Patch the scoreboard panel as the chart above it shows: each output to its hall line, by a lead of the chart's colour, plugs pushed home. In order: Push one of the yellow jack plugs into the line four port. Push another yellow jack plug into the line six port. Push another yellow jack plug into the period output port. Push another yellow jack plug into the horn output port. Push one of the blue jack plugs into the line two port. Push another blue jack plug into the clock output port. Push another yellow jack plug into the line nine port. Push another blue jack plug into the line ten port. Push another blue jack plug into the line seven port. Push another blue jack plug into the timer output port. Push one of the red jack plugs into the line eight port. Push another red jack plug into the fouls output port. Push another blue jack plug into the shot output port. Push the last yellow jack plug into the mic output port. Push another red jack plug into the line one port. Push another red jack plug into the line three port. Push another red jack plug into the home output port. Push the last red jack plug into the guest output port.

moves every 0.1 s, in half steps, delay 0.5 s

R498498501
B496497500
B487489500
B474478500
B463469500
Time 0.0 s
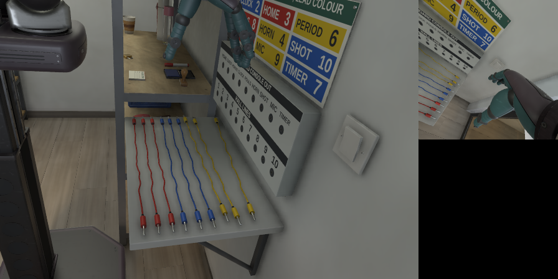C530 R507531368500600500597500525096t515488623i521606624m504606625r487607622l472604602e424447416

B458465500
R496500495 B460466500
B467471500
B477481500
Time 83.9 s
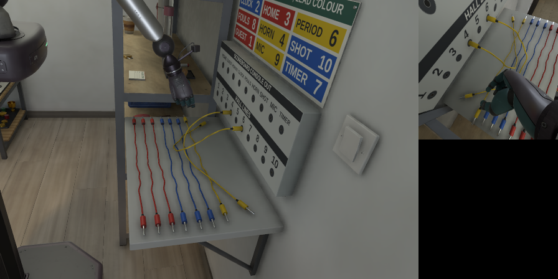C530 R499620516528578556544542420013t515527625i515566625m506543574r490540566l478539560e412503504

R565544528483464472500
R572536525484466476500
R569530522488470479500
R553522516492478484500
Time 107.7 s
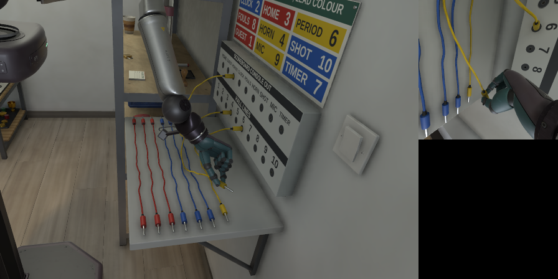C530 R524624412535565433562537569001t517536623i516559624m507545562r490543555l478542550e457510468

R482406563468468517500
R486408568470464516500t502526488i505473487
R488414569473462513500t502524489i505475488r500500499
R493418569475460512500t501516494i503482493m500500499l500501499
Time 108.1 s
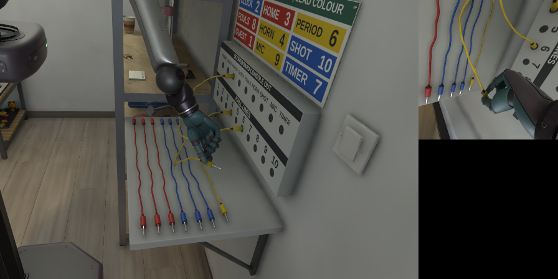C530 R516610416535556425550557565001t517536623i516559624m507545563r490543556l478542551e448495476

R496428572477460511500t500512496i502487495
R502434572480458510500
R514450570482458509500m500500501
R531464567487458510500
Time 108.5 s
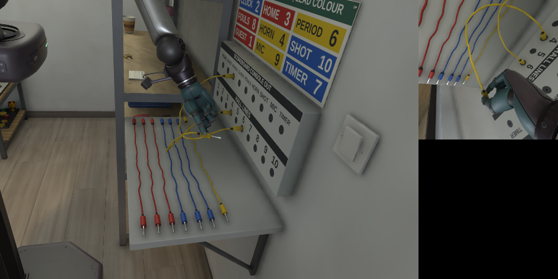C530 R514593429548544424528574561001t517536623i516559624m507545563r490543556l478542551e437479476

R550482562488460509500
R567494556490462508500t500515495i502485495l501499501
R572502547491466506500t501518493i503482493
R568506538493470505500t502521492i504479492
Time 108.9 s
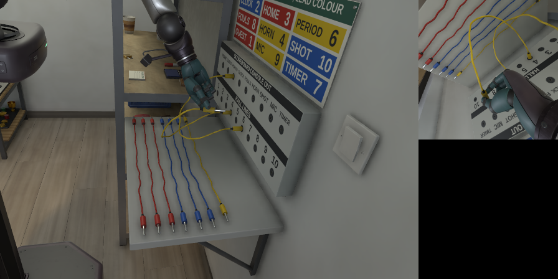C530 R515583440561539431511581557002t516535624i516559624m507545562r490543555l478543550e432467469

R554506528495476504500t502524490i505475489
R537504518497484503500t502527488i504473487
R519502510t503525489i503474488
R508500503500496500500t502517494i503482493m500500499l500501499
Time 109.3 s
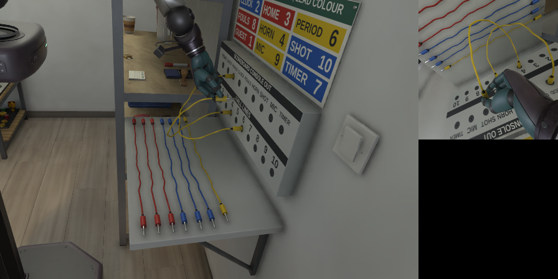C530 R525581451573538444495585552001t516536624i516560625m507545563r490543555l478542551e439466458

Rt502512496i501487495
hold
Rl500500501
Rm500500501
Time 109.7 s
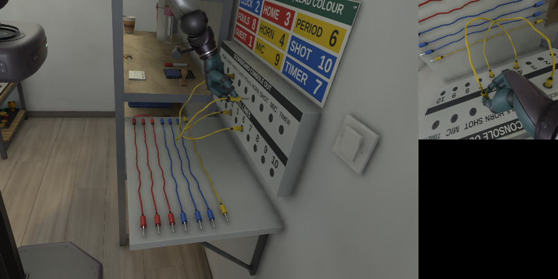C530 R533582456578539451487587549001t515536623i517559625m507545563r490543556l478542551e445469452

hold
hold
R504498500499500503500
R510496503498502505500
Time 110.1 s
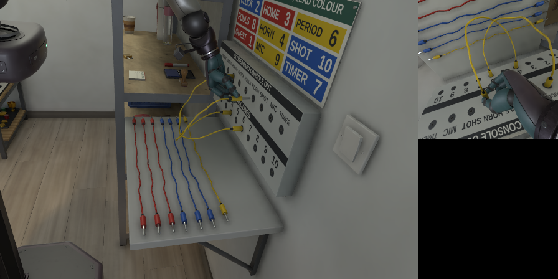C530 R534582456579539452487587548002t515535624i516559625m507545562r490543555l478542550e445469452

R517496504498502507500
R519498505
R521498505
R521498505
R519498503
R516498502
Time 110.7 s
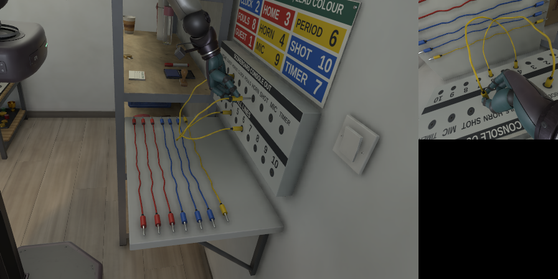C530 R535582456578539451486587548002t515535624i516559625m507545563r490543555l477542551e447470450

R516496502t501515495i503485495
R515496500t500518493i503482493
Rt501521491i504479491
Rt501524490i504476489
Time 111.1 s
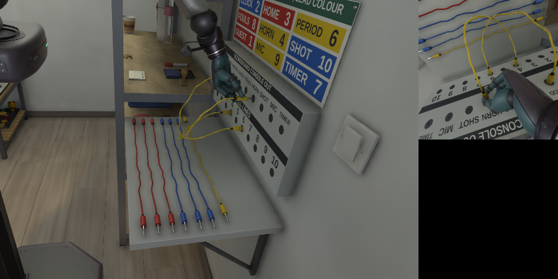C530 R539582457577541451485587548002t516535624i516559625m507545563r490543555l477542551e449472448

R504496499t502527488i504473487
Rt502529487i502470484
Rt502529486
hold
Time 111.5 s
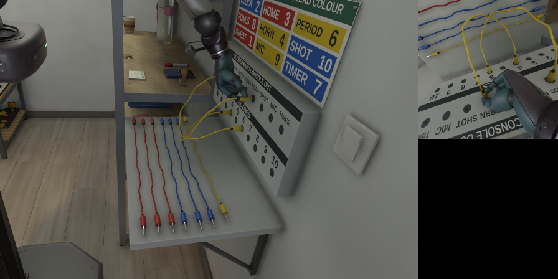C530 R541582458577541451484587548001t517536624i516559625m507545563r490543555l477542551e451474447

hold
hold
R501498497t502519492i504480491
R499500496t500505499i501495499
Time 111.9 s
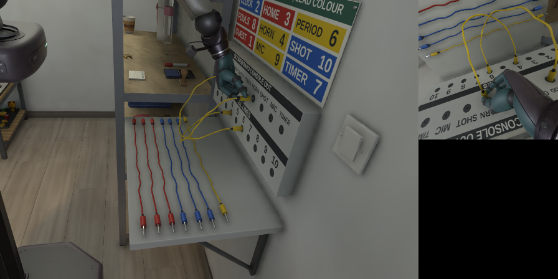C530 R541582458577541451484587548001t516536624i516559625m507545563r490543555l477542551e451474447

R493500494t500498500i499501500
R486500492t500497500i499503500
R474500489t500497500i499503500
R463500487
R468498489i499500500
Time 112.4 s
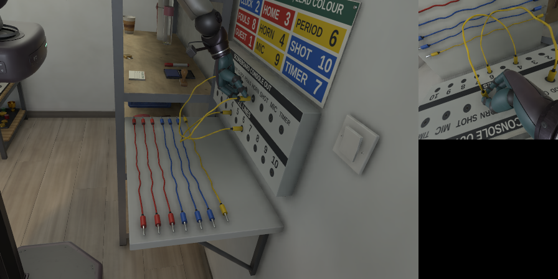C530 R541582458577541451485586548002t517536624i518560625m507545563r490543555l477542551e451474447

Rt500498500m500500502r500499502l500499501
Rt499497500i500501500m500499506r500498506l501498505
Rm500499504r500499504l501497505
Rm500499507r500499507l501499504
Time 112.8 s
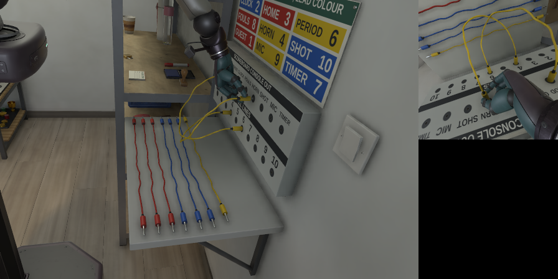C530 R539583457577541451485587548006t516532624i516563625m507545563r490543555l477542551e449472448

R497498497m499501504r500499505l500500503
Rt500504500i500496500m499500506r500499505l501499504
Rl501499503
Ri500496500
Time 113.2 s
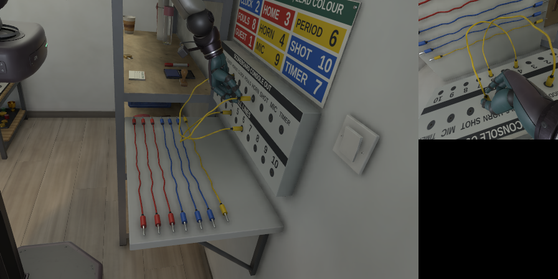C530 R535582456577541451485587548009t516530624i515563625m507544566r490541559l478541554e447471449

Rt499503500i500496500
Rt499503500i500496500
Ri501495500
Rt500503500i501495500
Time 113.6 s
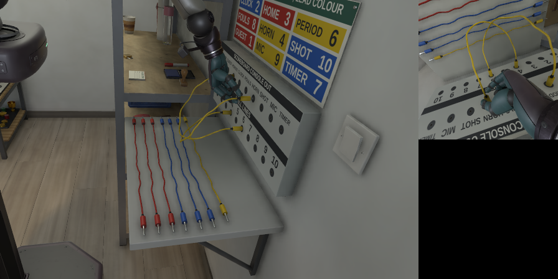C530 R535582456577541451485586548007t516531624i516562625m506544573r490540566l478539559e447470449

Rt500503500i500499500
Rt500503501i499501500
Rt500500501i500499499
Rt501505498i502491497m500500499r500500499l500500499
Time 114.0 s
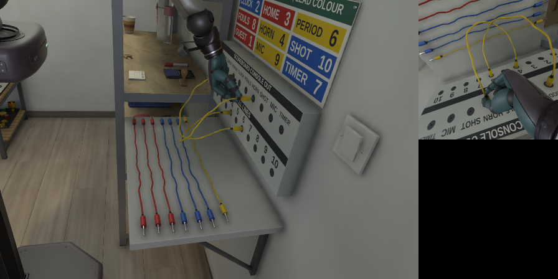C530 R535582456577541451485586548000t515535624i516557626m506544574r490540566l479539560e447470449

Rt502512495i503484495m500500497r500500497l500500498
Rt502517493i503480493l501500497
Rm500500497r500500497
R501498497m500500497r500500497l501501497
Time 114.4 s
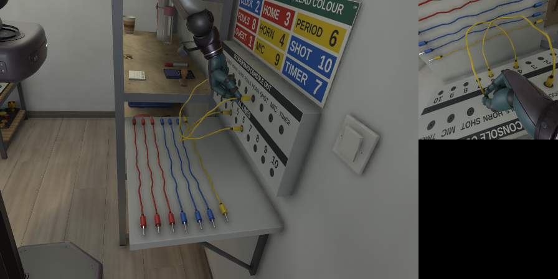C530 R535582456577541451485586548000t515537625i516557626m506544574r490540566l479539560e447470449

R507498497m501500497r500500497
R518496502t501511496i495489495m501500497r500500497l500500498
R525496503t500509497i494491496m500500497r500500497l500500498
R533494507t501511497i496488495m500500497l500501498
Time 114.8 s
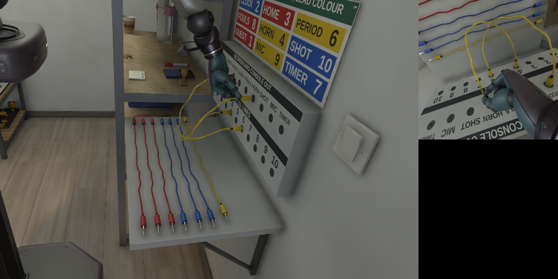C530 R535582457577541451485586548000t516538624i521553626m506544571r490540564l479539557e447470449

R537494507t501512496i500484494m500500497r500501497l500501498
R535494508t500514495i502482493m500500497
Rt501516494i503480492m500501498l500501499
Rm500501498r500501499l500501499
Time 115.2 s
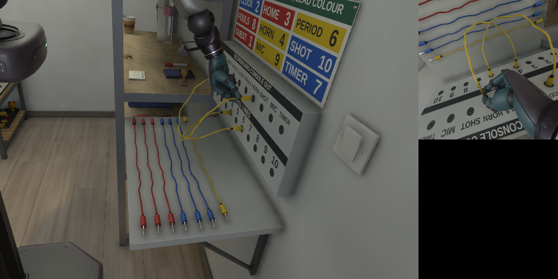C530 R536582456577541450485587548000t515539624i521554626m507544568r490540560l479539554e448471448

hold
Rr500501499
hold
hold
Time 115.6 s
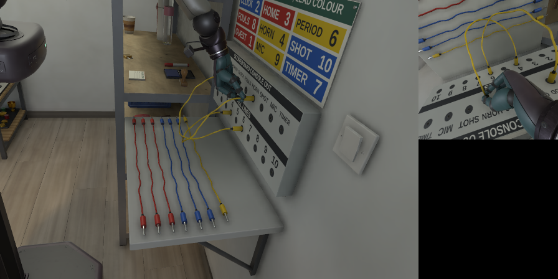C530 R539583457576541450484587547000t517539624i516555626m506544564r490541557l478541552e450474447

R511492500r499501500
R499492498t499509497i502488495m500500502r500500501l500499501
R482490498t499497499i500501498m500499507r500499506l500499503
R462486502t499489501i499510499l501498507
R437482510504502499500t499488501i499511499m500499508r500499504l501499504
R415480518506504500500i499510500r500500502
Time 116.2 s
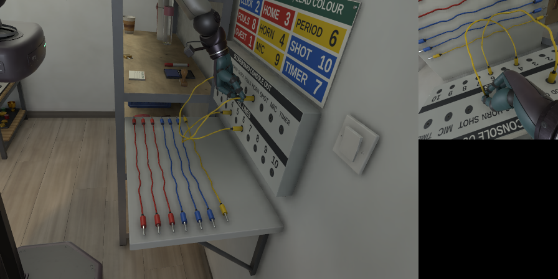C530 R539583457576542450484587547000t517539624i516555626m507545562r490542556l478541551e451474447

R404486533512510504500i499504500m500499504r500500502l500500502
R401496549517514506500t500499500m500500502
R402512562523520510500i500499500r500500502
R405524569528526511500r500500502l500500502
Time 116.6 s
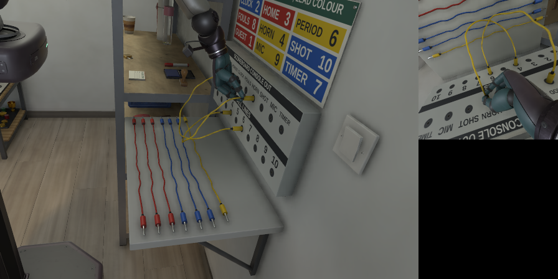C530 R536581457577541451485586548004t516533624i516560625m507544569r490541562l479539556e446469449

R412536571533530513500
R420542570535532512500r500499501
R427546567535532512500
R435548564535534512500
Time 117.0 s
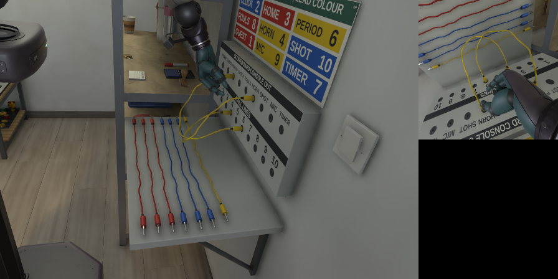C530 R521580464573546450486582555013t515527625i515567625m507543574r490541564l478539558e438463453

R440548562534534515500
R445548558534534515500
R451546556534534515500
R456544552534534515500
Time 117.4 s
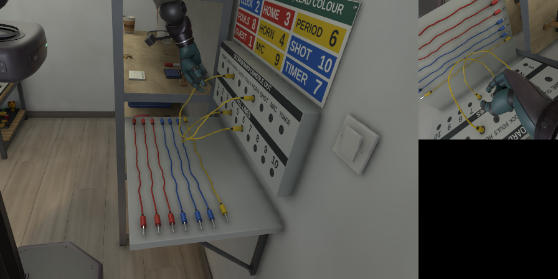C530 R504587478559562448493568573013t515527624i515567625m507543574r490540566l478539560e435463458

R461544548534536515500
R464542544531536514500
R467544541531536514500
R467542543531536514500
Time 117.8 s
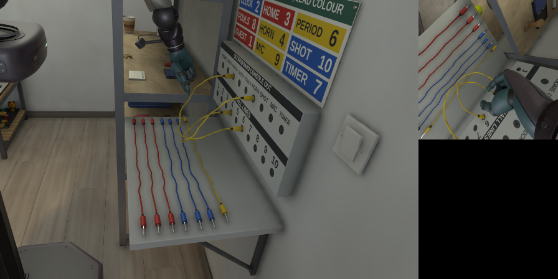C530 R495595487546574451502554584013t515527624i515567625m507543574r490540566l478539560e436466462

R468542540532536515500
R470542540532536515500
R473540536532536515500
R476540533531536514500
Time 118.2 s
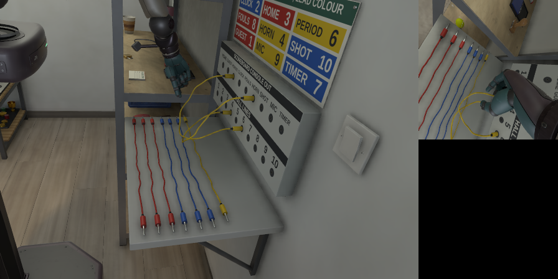C530 R488603496529586458517539591013t515527624i515567625m507543574r490540566l478539560e439471465

R478538532531536514500
R479538530531536514500
R481538529532536515500
R483538528532536515500
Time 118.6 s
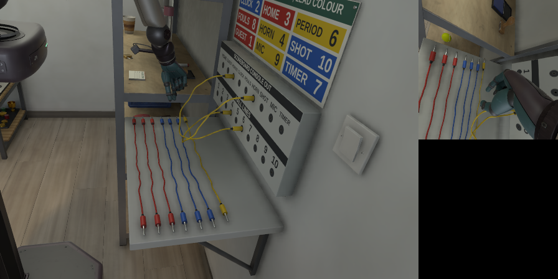C530 R483611504514594470533524591013t515527624i515567625m507543574r490540566l478539560e443476466

R481540529530536516500
R482540526530536516500e532554494
R491538525530536516500e534558489
R501536523532536515500e540562476
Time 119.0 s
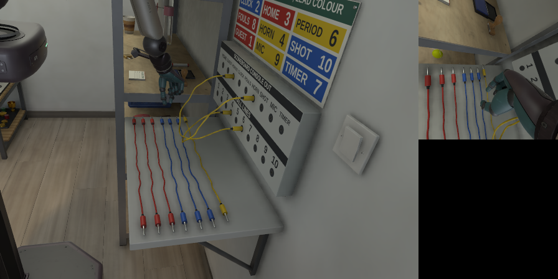C530 R479618510501599485551512585013t515527624i515567625m507543574r490540566l478539560e448483465

R516534519532538515500e546566463
R527532515530538516500e546570454
R538532515529538514500e545574446
R544532513529536514500e542578443
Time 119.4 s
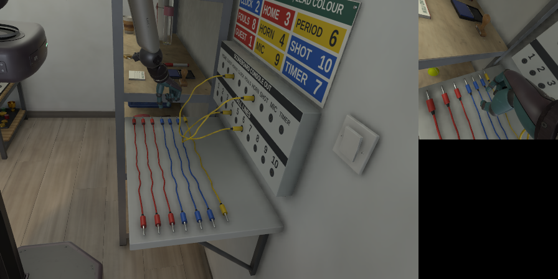C530 R476625516490599504567504574013t515527624i515567625m507543574r490540566l478539560e454491463

R546532512530536516500e538580442
R547530512530536516500e531580447
R542528509527534515500e524576452
R538524509524530512500
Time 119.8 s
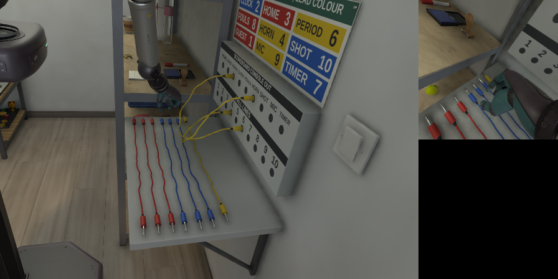C530 R478631520484596524581499558013t515527624i515567625m507543574r490540566l478539560e461502456

R528518506518522508500
R519512503515516505500
R509506501
hold
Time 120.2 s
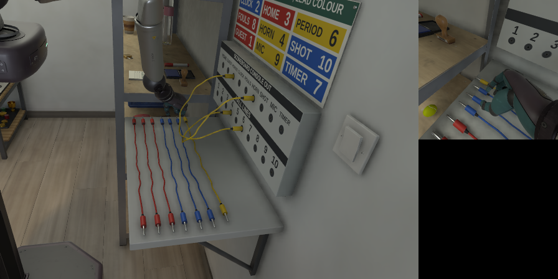C530 R486636524483588543592499540013t515527624i515567625m507543574r490540566l478539560e467515448

hold
R499498498
hold
hold
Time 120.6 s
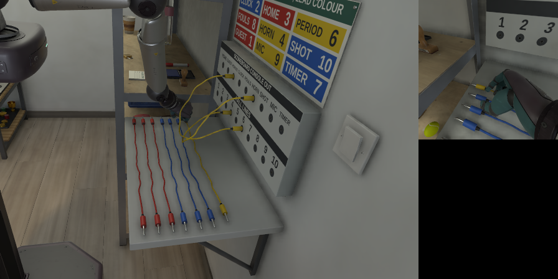C530 R491639526485582554596500527013t515527624i515567625m507543574r490540566l478539560e468523443

R498510505500502500500
R495522510
R495534515
R494536513500502500500
R497530508
R497522503
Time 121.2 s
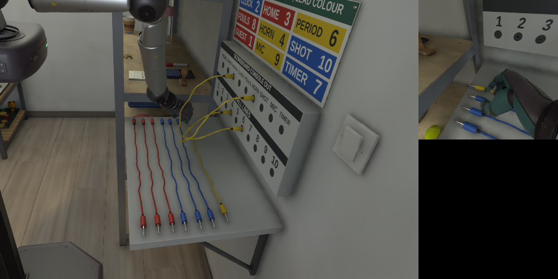C530 R491640526485582555596500526013t515527624i515567625m507543574r490540566l478539560e468524443

R498512501
hold
hold
hold
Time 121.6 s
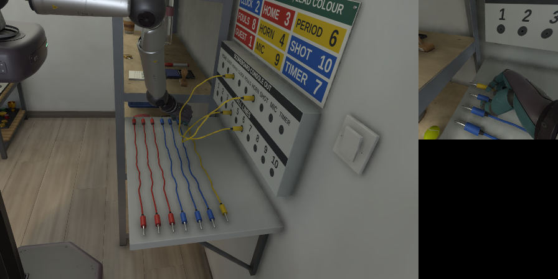C530 R491645528485582556597500525013t515527624i515567625m507543574r490540566l478539560e468529446

R497502499t499505500i500496500
hold
Rt499505500i500496500
Rt499506499i501496500
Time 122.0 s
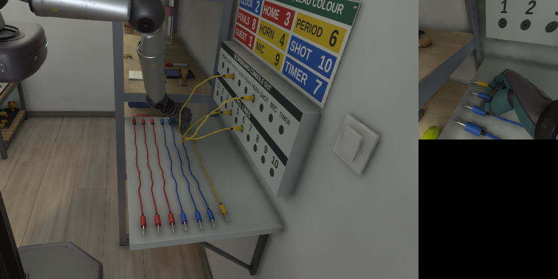C530 R491647529486582556597500525013t516527624i515567625m507543574r490540566l478539560e467531447

R499502498i500496500
Rt498505500i500496500
Rt499500500i499500500
Rt500512496i502489496m500500498r500500499l501500499
Rt501524490i504477490m500500497r500500497l501500497
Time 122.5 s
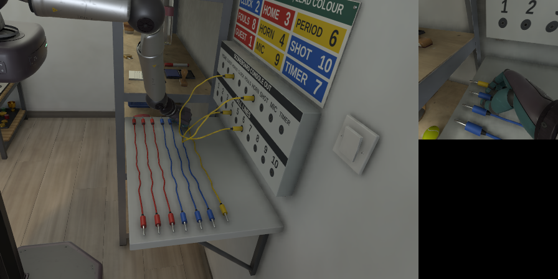C530 R490647529485582556597500525006t517531625i516562625m507543574r490540566l478539560e467531447

Rt502532485i506470484m500500497
Rm500500497r500500497l501500497
Rt503530486i503470484m500500497r500500497l500500498
Rm500500497l500500498
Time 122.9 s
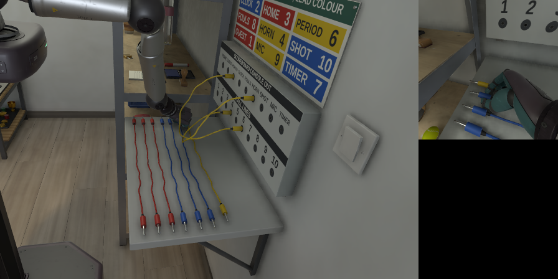C530 R491647529486582556597500525003t517534624i516560625m507544574r490540566l479539560e467531447

Rm500500497r500500497l500500498
hold
Rt503531485m500500497r500501497l500501498
R499494496
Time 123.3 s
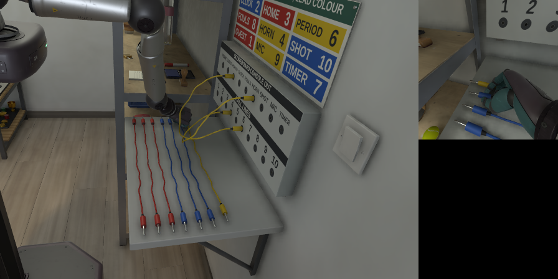C530 R491647529486582556597500525000t516536624i516558625m507544570r490540562l479539556e467531447

R498480494501502502500m500500497l500501498
R498460494501508504500r499501499l500501498
R497440493505514507500t503524490i504477490m500501498r499501499
R494430490509522512500t502516494i503484494m500501498r500501498l500501498
R490428485510530515500t502513495i502486495r500501499l500501499
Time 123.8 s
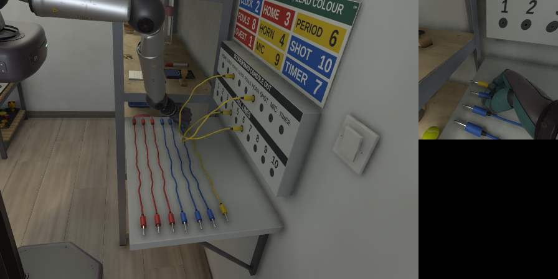C530 R491647529486582556597500525000t516536624i516558625m507544566r491540558l479540553e467531447

R488434481512536519500r500502499
R483442479512540521500
R482448475512542521500
R479452474512544521500
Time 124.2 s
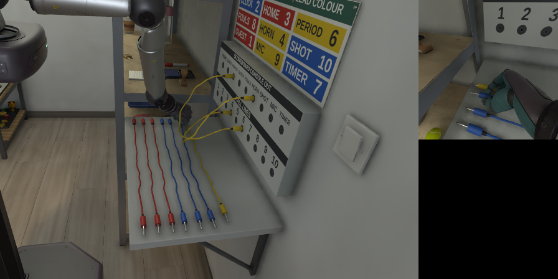C530 R490641529486581558598502520001t516536624i517559625m507545563r490541557l478541551e468523446

R476456473512544521500
R475456473512542521500
R480458476512542521500
R484460481512542521500
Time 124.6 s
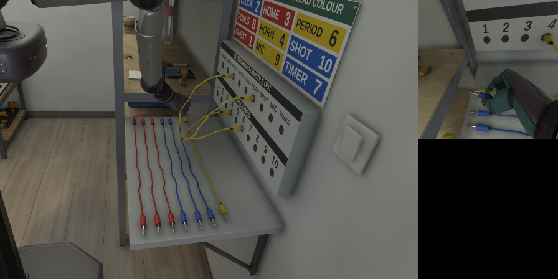C530 R489630526491575565599512500002t516535624i516559625m507545562r490543555l478542550e467514444

R495462487512544521500
R506466498512544519500
R520472507510544520500
R533478517510542520500
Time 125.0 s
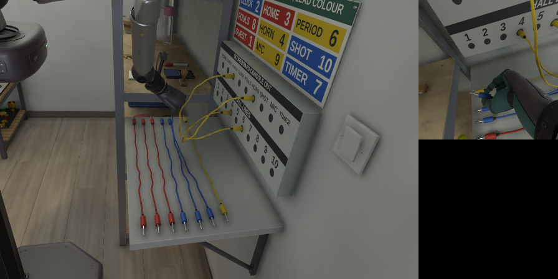C530 R485622522500570572594525476002t516535624i516559625m507545562r490543555l478542550e467507442

R541484523510544520500t503514496i502486495
R545490527510544520500
R550494523510544520500
R555500515508544520500e503520512
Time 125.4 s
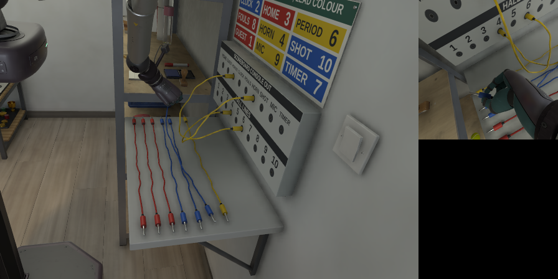C530 R486616521512564575579539454002t516535624i516559625m507545562r490543555l478542550e466503442

R563500501508544520500
R570500488508544520500
R574496475509542518500
R572494470508538516500
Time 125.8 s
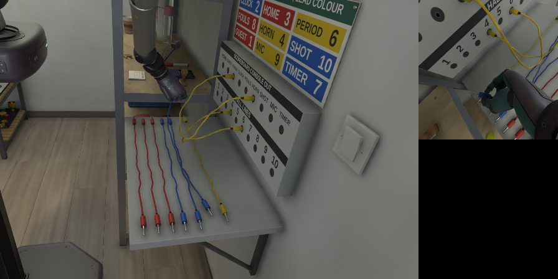C530 R493614525523563575563549440002t517535624i516559625m507545562r490543555l478542550e465503446

R561494470505532513500
R546494475504524509500
R528496485502514506500
R513496490
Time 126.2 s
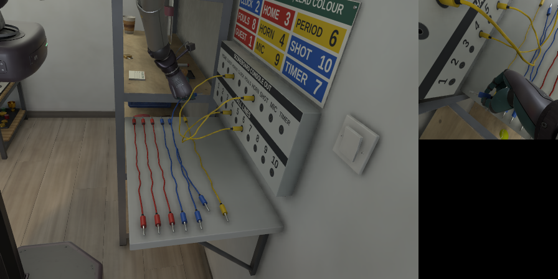C530 R504614525534562570539559429002t517535624i516559625m507545562r490543555l478542550e466506445

hold
hold
hold
R504498499500502500500
